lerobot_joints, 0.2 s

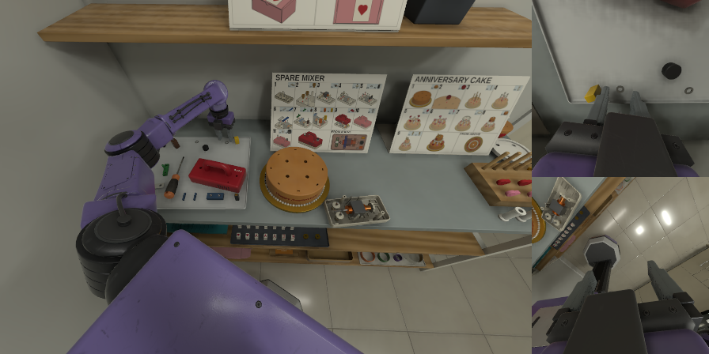R joints 163 74 57 118 8 -152 109, 341 -319 375, 0 0 -100, 0 -100 0, 94. L joints 60 61 120 65 -71 -106 -126, 554 509 37, 0 0 -100, -33 94 0, 40. Torso joints 780. Base. Head 31 55. Camera 112 37 625, 49 29 -82, 52 -86 0
{"right_j1.pos": 162.7, "right_j2.pos": 73.7, "right_j3.pos": 56.9, "right_j4.pos": 117.9, "right_j5.pos": 7.9, "right_j6.pos": -151.6, "right_j7.pos": 109.2, "right_grip.pos": 100, "left_j1.pos": 60.4, "left_j2.pos": 60.8, "left_j3.pos": 120.0, "left_j4.pos": 65.5, "left_j5.pos": -70.8, "left_j6.pos": -106.0, "left_j7.pos": -125.9, "left_grip.pos": 42, "t1.pos": 780.0, "forward.pos": 0.0, "left.pos": 0.0, "turn_left.pos": 0.0, "pan.pos": 31.0, "tilt.pos": 55.1}

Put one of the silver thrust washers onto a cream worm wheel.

{"right_j1.pos": 162.7, "right_j2.pos": 73.7, "right_j3.pos": 56.9, "right_j4.pos": 117.9, "right_j5.pos": 7.9, "right_j6.pos": -151.6, "right_j7.pos": 109.3, "right_grip.pos": 100, "left_j1.pos": 60.3, "left_j2.pos": 60.8, "left_j3.pos": 120.0, "left_j4.pos": 65.4, "left_j5.pos": -70.9, "left_j6.pos": -105.8, "left_j7.pos": -125.9, "left_grip.pos": 42, "t1.pos": 780.0, "forward.pos": 0.0, "left.pos": 0.0, "turn_left.pos": 0.0, "pan.pos": 30.9, "tilt.pos": 55.1}
